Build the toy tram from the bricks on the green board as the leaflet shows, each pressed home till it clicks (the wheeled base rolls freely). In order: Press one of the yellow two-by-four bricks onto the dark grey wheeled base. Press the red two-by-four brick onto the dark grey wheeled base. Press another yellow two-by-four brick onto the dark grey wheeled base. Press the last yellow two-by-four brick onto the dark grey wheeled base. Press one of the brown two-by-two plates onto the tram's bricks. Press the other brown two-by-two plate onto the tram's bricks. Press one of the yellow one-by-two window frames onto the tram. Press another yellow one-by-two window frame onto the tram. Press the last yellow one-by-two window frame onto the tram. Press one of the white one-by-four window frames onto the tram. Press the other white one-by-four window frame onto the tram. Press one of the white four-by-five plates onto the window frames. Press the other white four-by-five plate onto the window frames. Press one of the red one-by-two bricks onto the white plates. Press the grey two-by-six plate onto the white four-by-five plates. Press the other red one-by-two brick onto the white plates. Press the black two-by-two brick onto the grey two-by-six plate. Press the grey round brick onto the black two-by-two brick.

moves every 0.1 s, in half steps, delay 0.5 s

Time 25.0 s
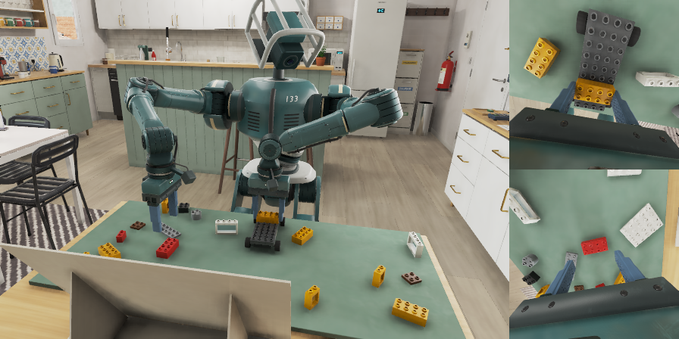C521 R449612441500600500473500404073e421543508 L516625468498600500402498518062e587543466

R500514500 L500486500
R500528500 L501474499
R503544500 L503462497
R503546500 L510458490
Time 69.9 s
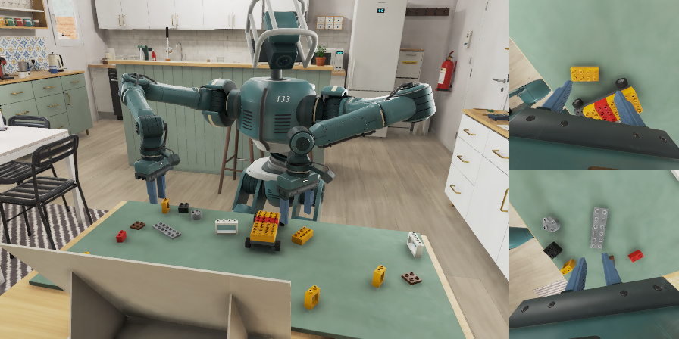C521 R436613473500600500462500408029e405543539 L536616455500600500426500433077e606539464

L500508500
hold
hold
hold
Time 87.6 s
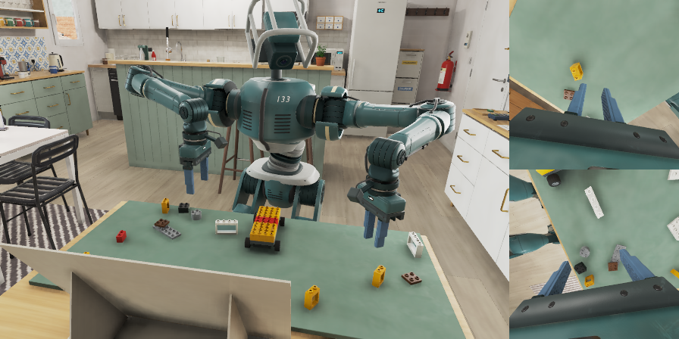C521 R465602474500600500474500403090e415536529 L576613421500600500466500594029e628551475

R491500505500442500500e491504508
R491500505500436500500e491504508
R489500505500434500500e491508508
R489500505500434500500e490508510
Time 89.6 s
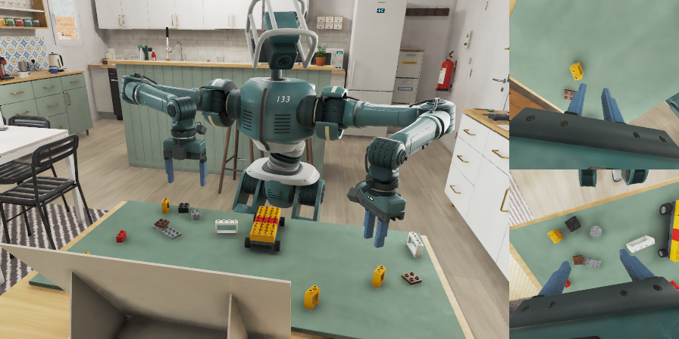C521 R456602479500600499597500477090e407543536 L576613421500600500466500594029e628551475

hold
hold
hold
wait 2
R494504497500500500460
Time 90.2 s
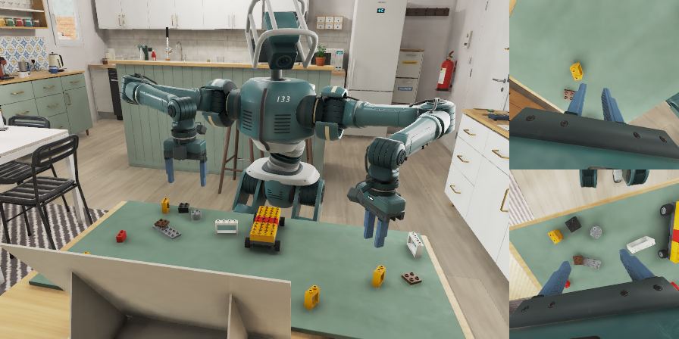C521 R456602479500600500597500477090e407543535 L576613421500600500466500594029e628551475

R489510494500500500460
R476520490500504500460e496504504
R466528485500506500460
R454538478500510500460
R445548475500512500468
R443554475500514500500
R448556478499514501500
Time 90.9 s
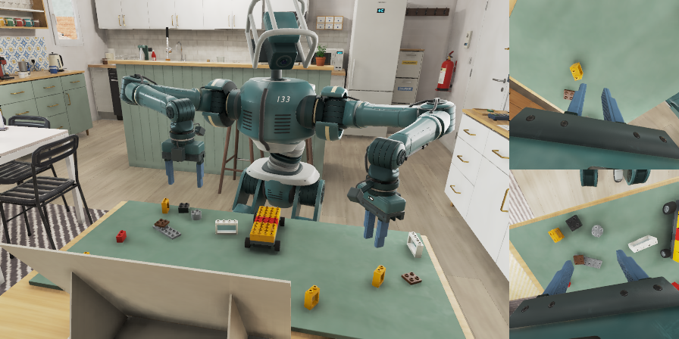C521 R455603479500600500597500477075e407544536 L576613421500600500466500594029e628551475

R462552484499510501500
R479546490
R492532494499502499500
R499520499
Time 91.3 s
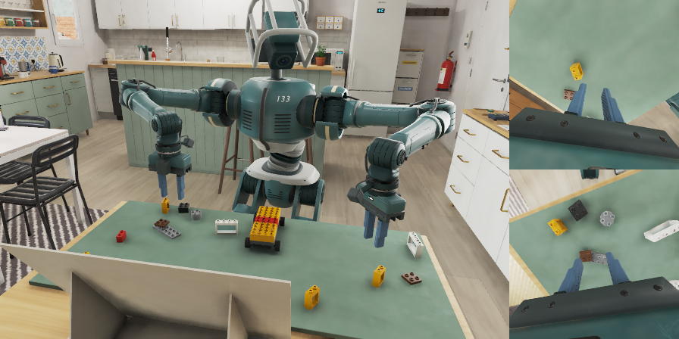C521 R445612474500600501595500469039e406548536 L576613421500600500466500594029e628551475

R500510500
hold
hold
hold
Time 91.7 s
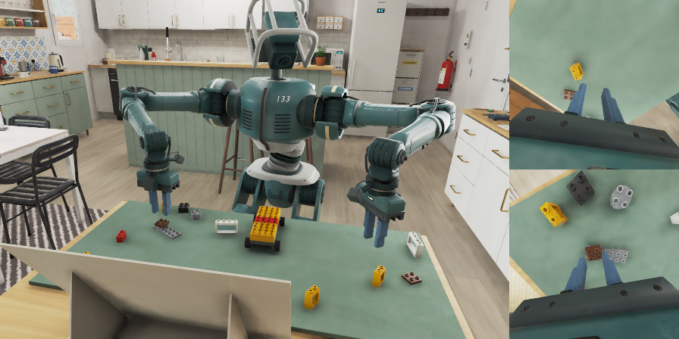C521 R438623471500600500593500463029e405553536 L576613421500600500466500594029e628551475

hold
R500504500
R500510500
R500518500
R500522500
R500518500
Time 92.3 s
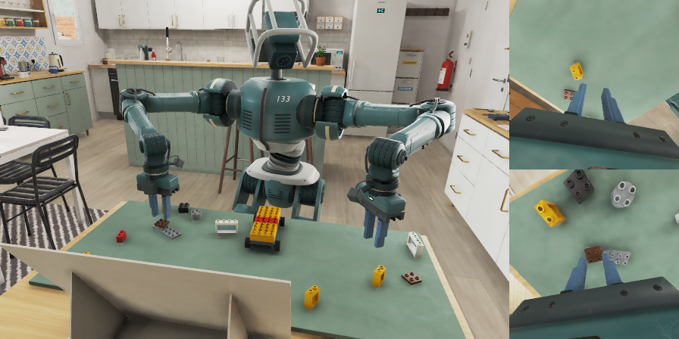C521 R438625471500600500593500463029e405555536 L576613421500600500466500594029e628551475

R500512500
hold
R500502500
R500502500500500500484
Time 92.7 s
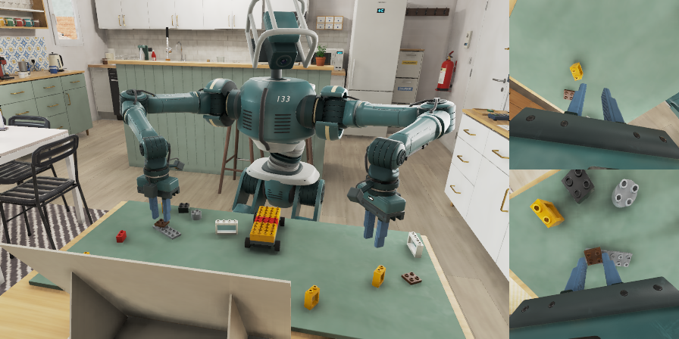C521 R437627471500600500593500463029e405556536 L576613421500600500466500594029e628551475

hold
hold
hold
hold
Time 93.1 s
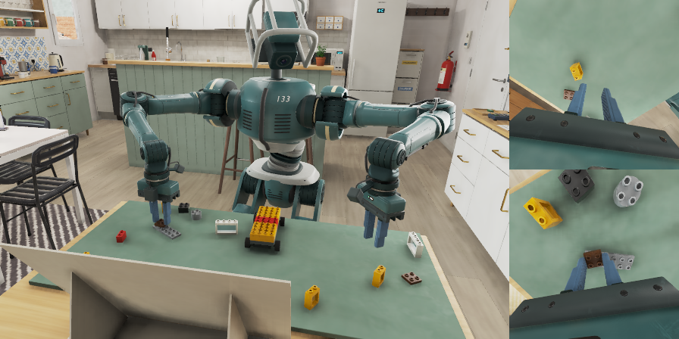C521 R437630471500600500593500463029e405557536 L576613421500600500466500594029e628551475

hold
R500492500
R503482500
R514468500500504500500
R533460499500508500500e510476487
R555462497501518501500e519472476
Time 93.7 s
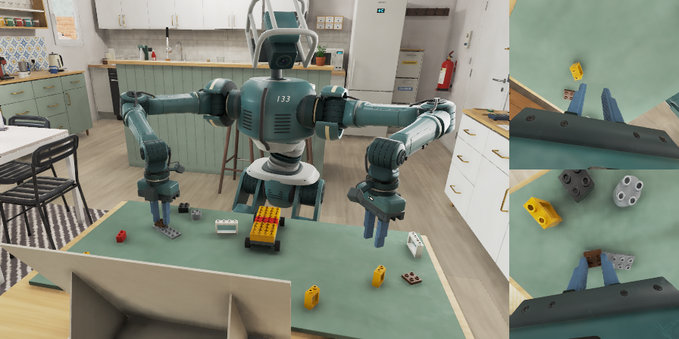C521 R437630471500600500593500463024e405557536 L576613421500600500466500594029e628551475

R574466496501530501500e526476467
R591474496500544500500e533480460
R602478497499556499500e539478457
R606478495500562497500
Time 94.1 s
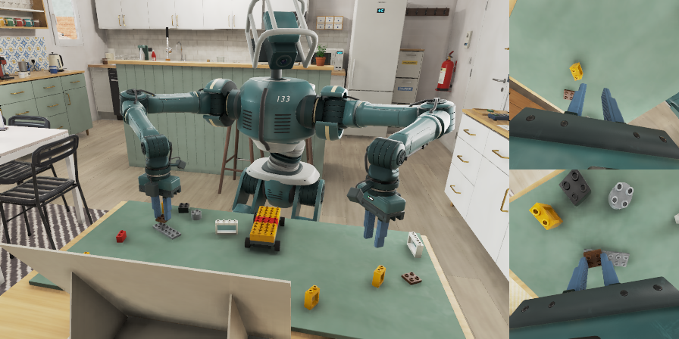C521 R440625471500600500592500461024e405556536 L576613421500600500466500594029e628551475

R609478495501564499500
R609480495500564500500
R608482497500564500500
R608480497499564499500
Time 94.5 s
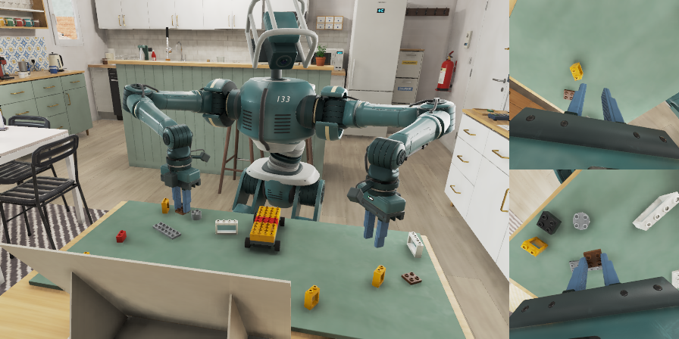C521 R456618470499600500579501439025e410550529 L576613421500600500466500594029e628551475

R606480495499562499500
R603484495499558499500
R596488497500552500500e577482468
R585496496500538500500
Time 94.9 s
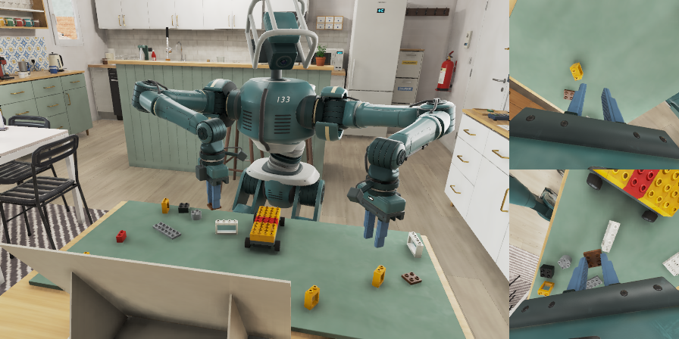C521 R480614469499600500543501410024e422546518 L576613421500600500466500594029e628551475

R569506497499524499500
R548520498500514497500
R528530498
R513530499500502500500
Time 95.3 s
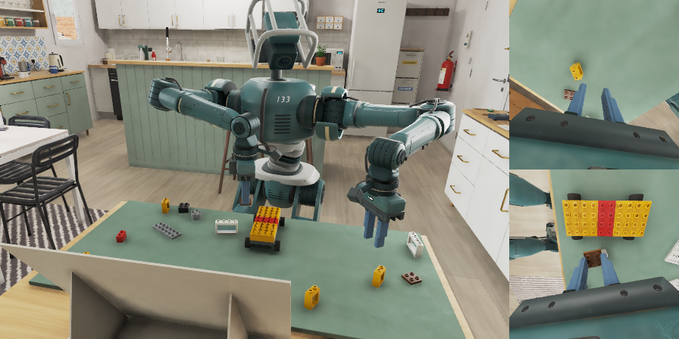C521 R502610468499600500500500400024e438543509 L576613421500600500466500594029e628551475

R503524500
R500512500
hold
hold
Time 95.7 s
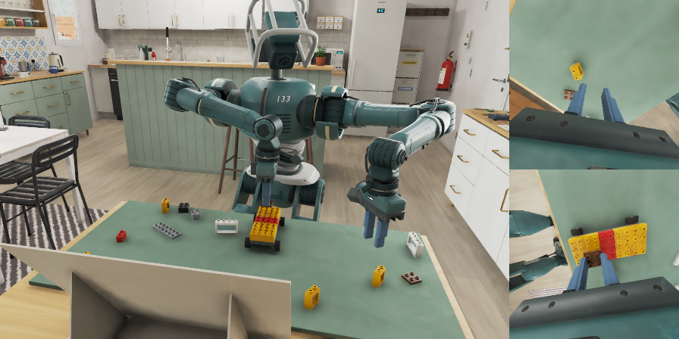C521 R515612468500600500483500401024e451542504 L576613421500600500466500594029e628551475

hold
hold
hold
hold
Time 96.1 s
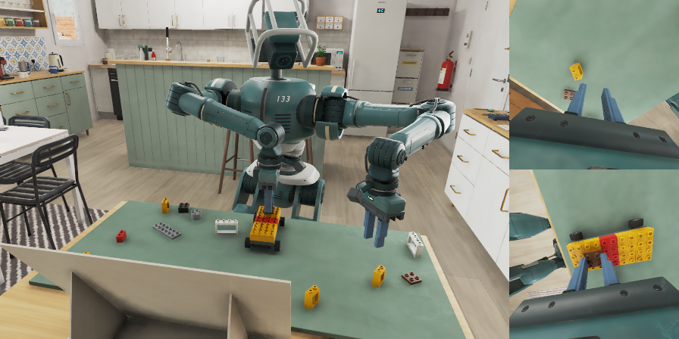C521 R516616468500600500483500401024e453545503 L576613421500600500466500594029e628551475

R497502500
R496504501499500499500
R496504501
R496504501500502500500
R497506500500502500500
R500506500500502500500
R500506500
R500506500
R503506500500496500500
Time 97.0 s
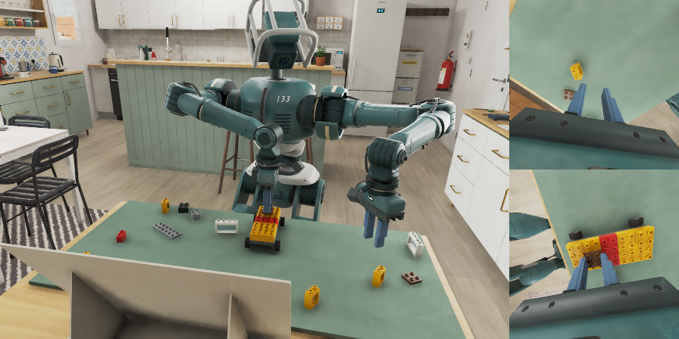C521 R515617468500600500483500401024e452545503 L576613421500600500466500594029e628551475

R504504499
R503506500500500500500
R497506500500504500500
R499506501
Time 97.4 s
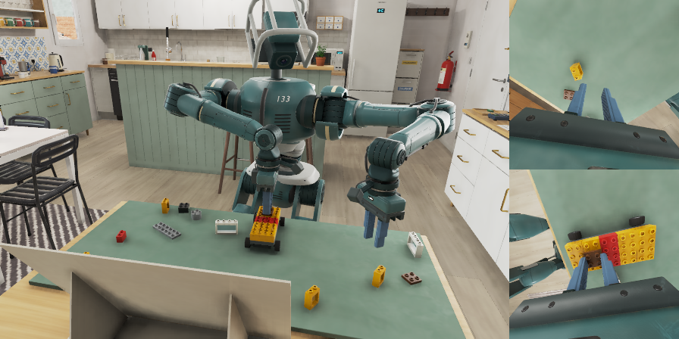C521 R515618468500600500482500402024e452546503 L576613421500600500466500594029e628551475

R500506500500498500500
R500512500
R500516500
R499520501
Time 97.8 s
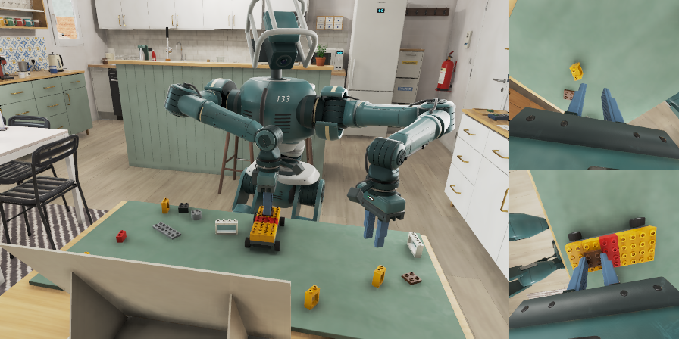C521 R516619468500600500482500402024e452546503 L576613421500600500466500594029e628551475

R499522501
hold
hold
R499516501
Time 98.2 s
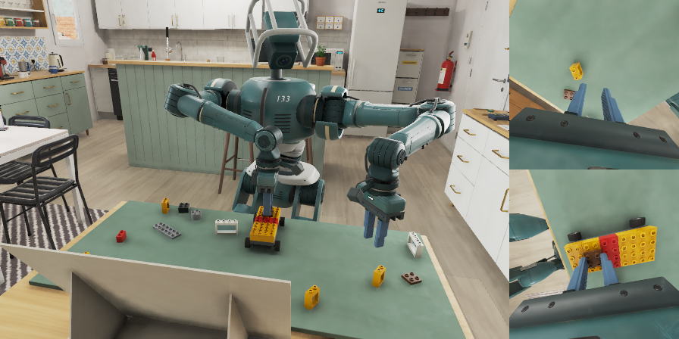C521 R516619468501600499482499402024e452546503 L576613421500600500466500594029e628551475

R500508503
R499506501
R500502500
hold
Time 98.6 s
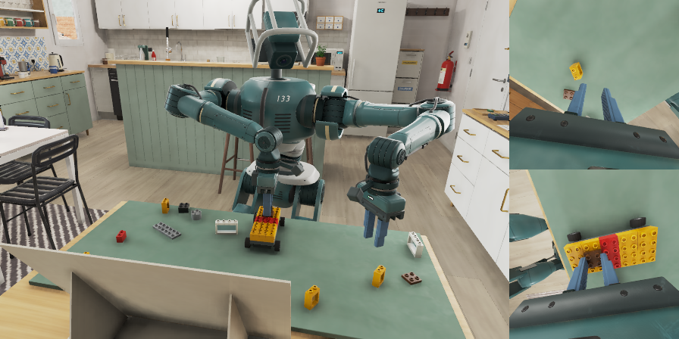C521 R516619468501600499482499402024e452547503 L576613422500600499466500594029e628551475

hold
hold
R499502501500500500510
R499502501500500500505
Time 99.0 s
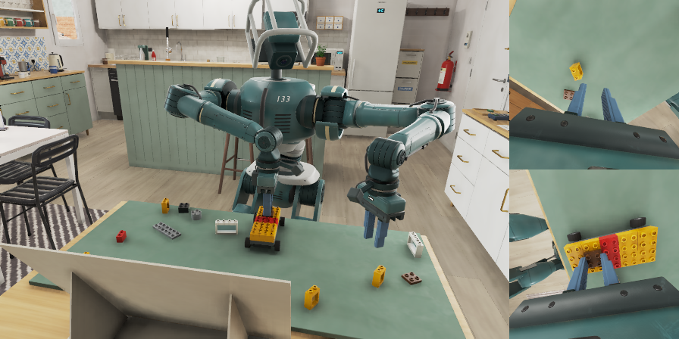C521 R516619468501600499482499402024e452547503 L576613421500600500466500594029e628551475

hold
hold
R500498500 L501496499
R500490500 L504490499
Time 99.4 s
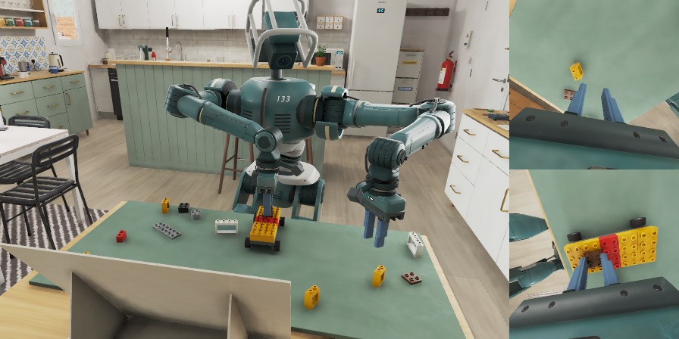C521 R516619468501600499482499402024e452547503 L576613421500600500466500594029e628551475

R494478500 L514490495
R483468502 L530496491
R464466509500498500500 L547508486
R442474514 L561522480
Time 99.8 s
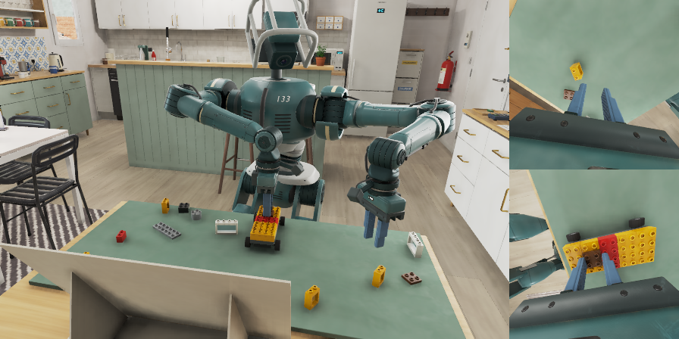C521 R516619468501600499482499402029e452547503 L576613421500600500466500594029e628551475

R420484521501496501516 L570536478
R405494525501494501500 L573546478
R398500526500492500500e417492549 L558548483
R396502527500492500500e418494556 L536548488
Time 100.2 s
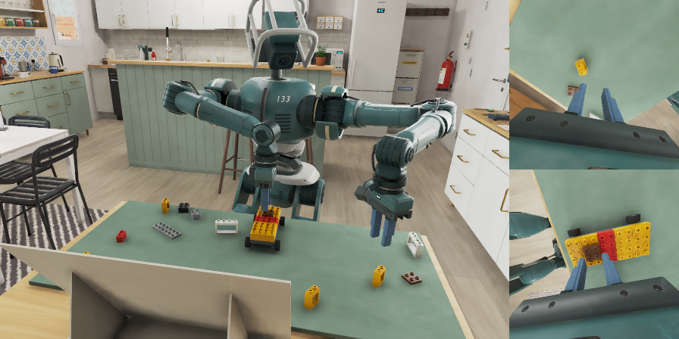C521 R513614468501600499483499402029e450544504 L581612420500600500466500594029e629551476

R396502527501492501500e421502559 L519542493
R396504527501492501500e426504562 L506530497
R395504526501490501500e431502569 L501518499
R395502526501490501500 L500506500500500500500
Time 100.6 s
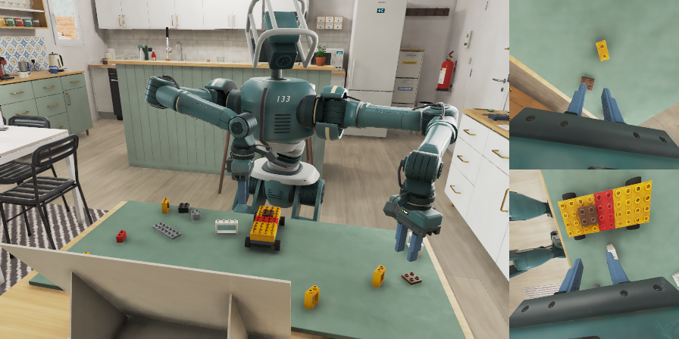C521 R495611473500600499486499401045e435542511 L596620415500600500466500594029e633555480

R398502526501492501500
R400502526500494500500
R410504525500494500500
R426504518
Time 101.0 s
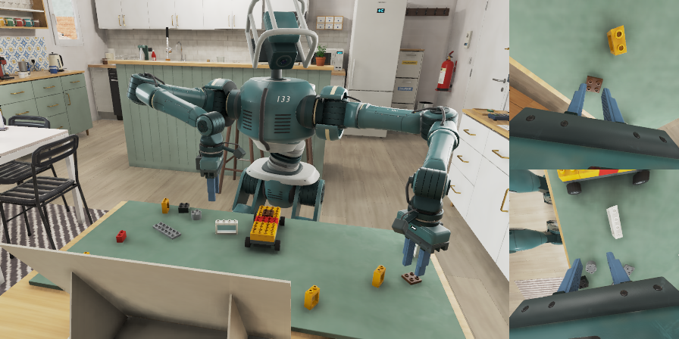C521 R473612479500600499492499400045e418541523 L599627414500600500466500594029e633557479

R446502513
R464500509501500501500
R482500504
R493500501
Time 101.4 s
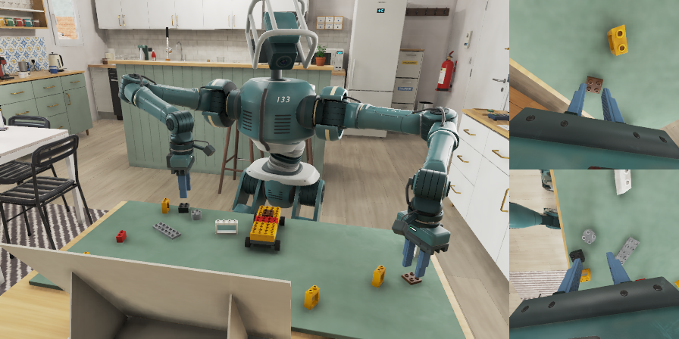C521 R451612484501600499498499400045e405544539 L599628414500600500466500594029e633557479

hold
hold
hold
L500502500
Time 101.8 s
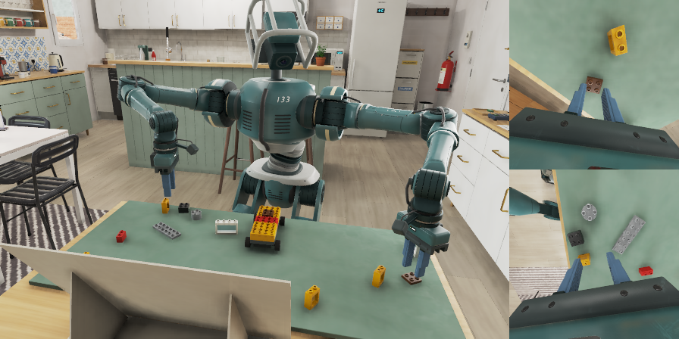C521 R441613487500600500500500400045e400546548 L599628414500600500466500594029e633557479

L500506500
L500512500
L503516500500498500500
L503518500
L500518500
L500512500
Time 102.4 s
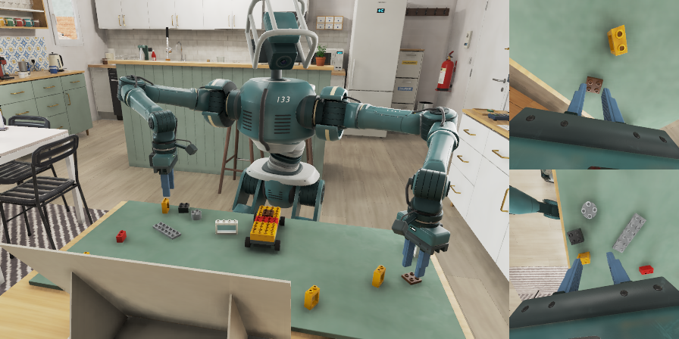C521 R440613487500600500500500400045e400546549 L599628414500600500466500594029e633557479

L500508500
hold
hold
L500504500501500499484
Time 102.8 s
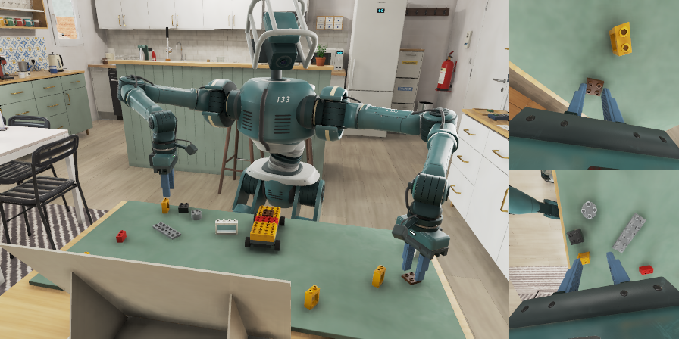C521 R440613487500600500500500400045e400546549 L600631414500600500465500594029e633558479

hold
hold
hold
hold
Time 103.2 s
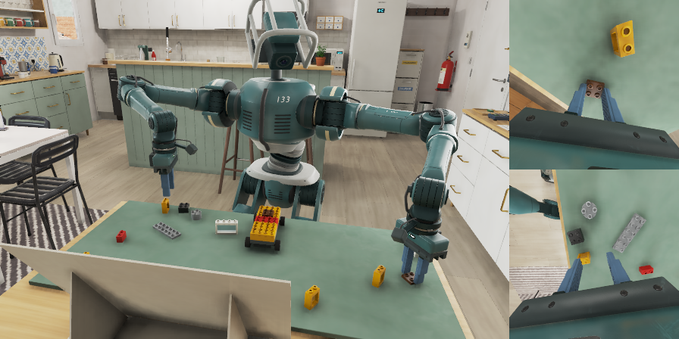C521 R440613487500600500500500400045e400546549 L600632414500600500465500594029e632558479

hold
L501494501
L499484501
L487464504e503486506
L471452513500502500500e501484501
R500500500 L446450524500506500500e499486499
